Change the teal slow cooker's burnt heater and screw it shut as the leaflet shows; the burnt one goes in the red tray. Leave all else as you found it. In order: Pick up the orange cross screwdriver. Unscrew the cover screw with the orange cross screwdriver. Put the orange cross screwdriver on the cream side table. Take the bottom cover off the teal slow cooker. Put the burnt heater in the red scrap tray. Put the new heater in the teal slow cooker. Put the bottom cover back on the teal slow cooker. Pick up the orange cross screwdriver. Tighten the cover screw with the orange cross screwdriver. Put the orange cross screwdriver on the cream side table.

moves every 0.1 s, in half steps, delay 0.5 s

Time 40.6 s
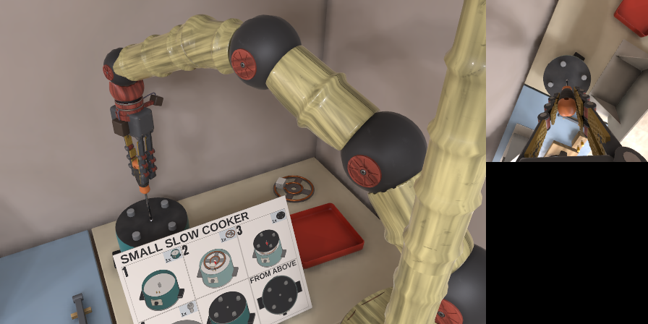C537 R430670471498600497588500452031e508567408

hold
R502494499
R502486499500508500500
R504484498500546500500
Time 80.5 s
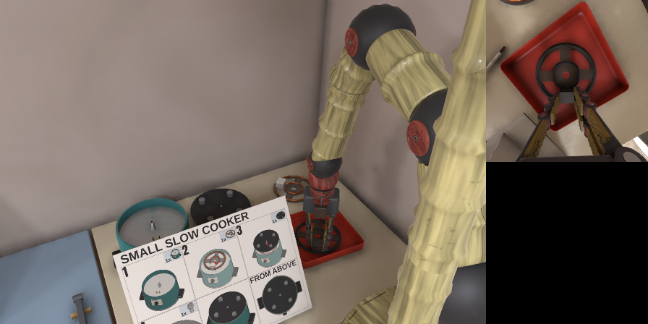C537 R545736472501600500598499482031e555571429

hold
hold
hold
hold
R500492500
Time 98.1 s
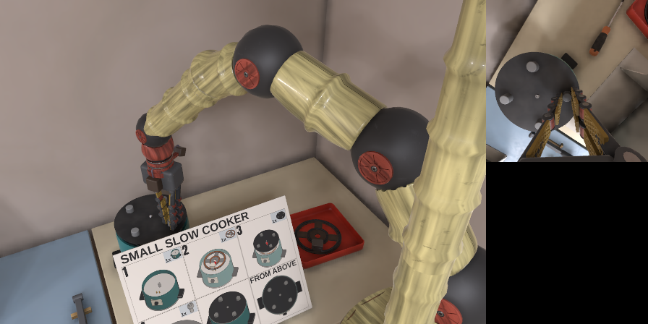C537 R445704464500600500591500458020e509571408

R504502498
R502502499
R502500499
R503498501
R504498500
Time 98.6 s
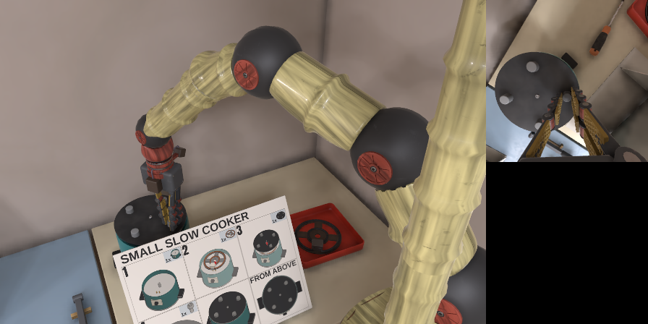C537 R445704464500600500591500458020e509571408

hold
hold
hold
hold
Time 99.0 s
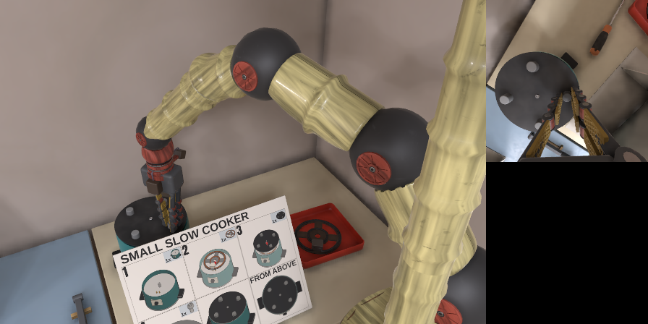C537 R445706464500600500591500458020e508572408

hold
R502498499
R503500501
R503502501
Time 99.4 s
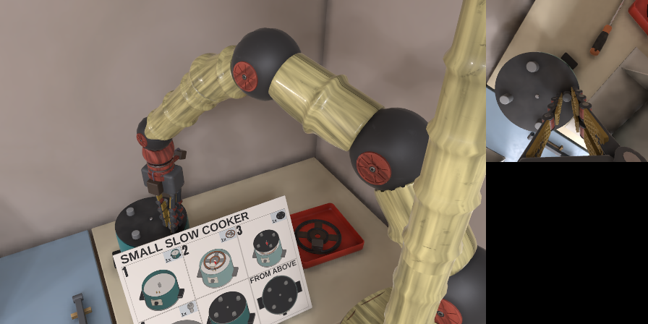C537 R445706464500600500591500458020e508572409

R503500501
R504500498
R504498498
R504498498
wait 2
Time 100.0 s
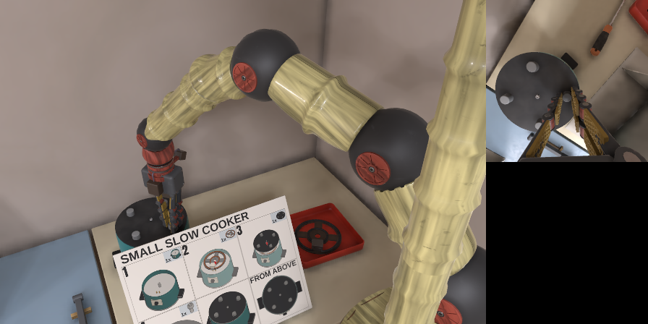C537 R445707464500600500591500458020e508572409

R502498499500500500535
hold
hold
hold
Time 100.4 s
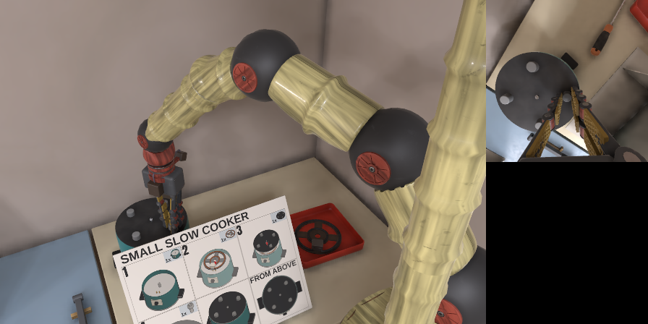C537 R445707464500600500591500458020e508572409

hold
hold
hold
hold
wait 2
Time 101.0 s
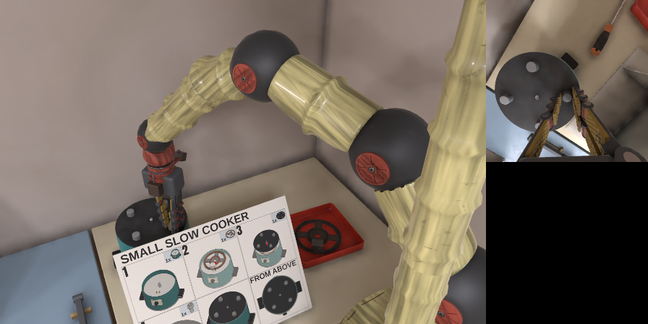C537 R445708464500600500591500458029e508573409

R510480502502504499500
R522448509504508498500
R549440522509514495500
R584466538514524493500
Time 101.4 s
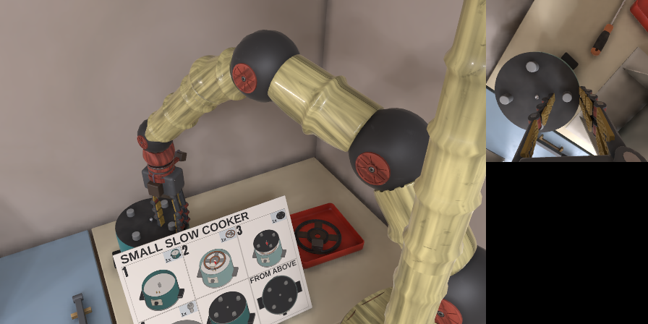C537 R445708464500600500591500458055e508573409

R607508547517532489500
R609534552518536486500
R602554547519536484500
R593570542520536481500
R580578534518534482500
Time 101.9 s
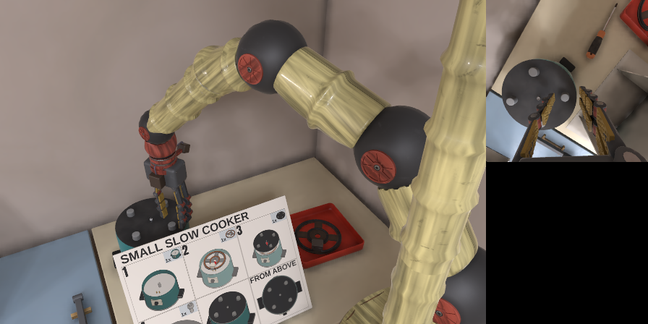C537 R449700466501600503588501453055e512567407

R562578525515528486500
R542572517511520490500
R524562508507514492500
R511542504506510495500
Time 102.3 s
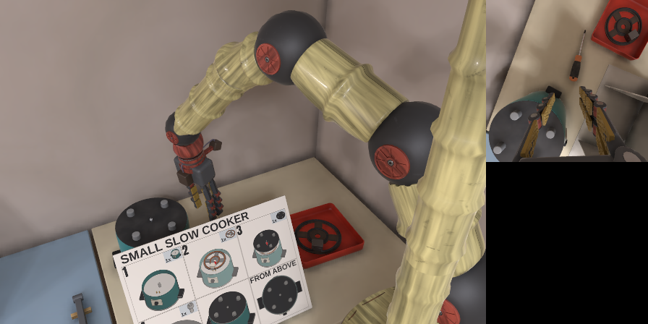C537 R470705475512598513575500434055e517567410

R504520498
hold
R504496498
hold
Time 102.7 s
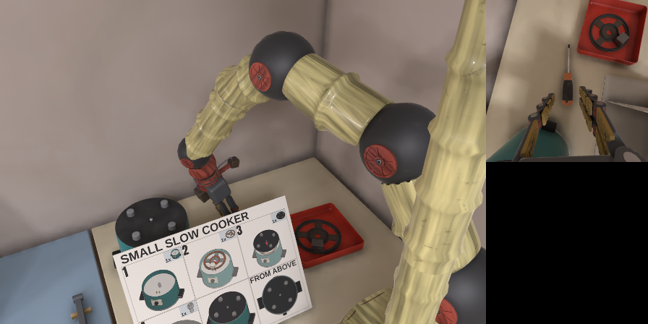C537 R483721481525595519561500420055e514577416

hold
R503514501
R504530503
R505540502
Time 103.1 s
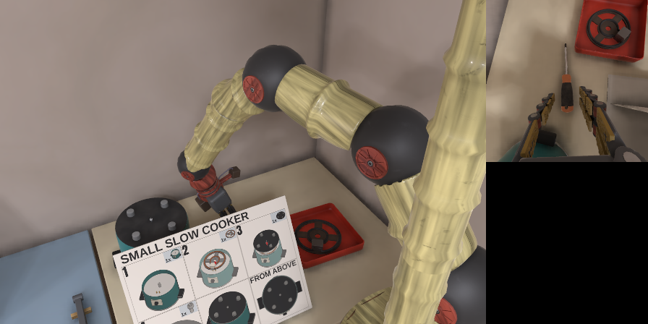C537 R484727481528594520557500418055e512582417

R504536503500502500500
R503532501
R502526499
R503514496
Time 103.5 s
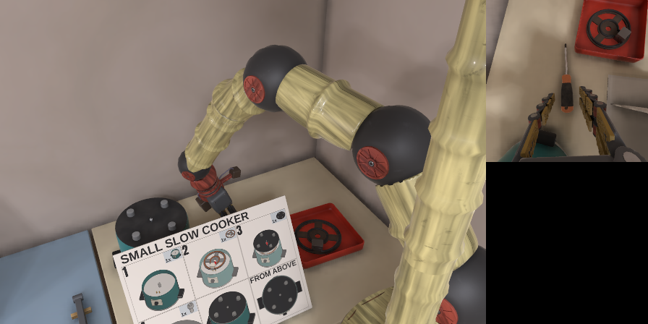C537 R484728481528594520557501418055e512583417

hold
hold
hold
R503496501500500500475
